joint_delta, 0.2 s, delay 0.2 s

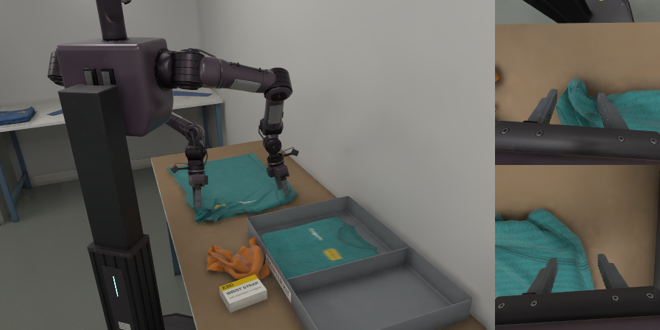R joints 70 49 -119 72 -47 -11 -10, 455 -413 866, 3 -19 -98, -80 -59 9, 60. L joints 60 -8 -116 67 -58 2 111, 255 -108 868, -35 -9 -93, 76 56 -34, 60. Torso joints 935. Base. Camera -1001 -771 1645, 86 30 -40, 31 -95 -5

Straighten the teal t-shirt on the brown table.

R558566542599415494587497 L595536519631452483508497 T499 B500500500
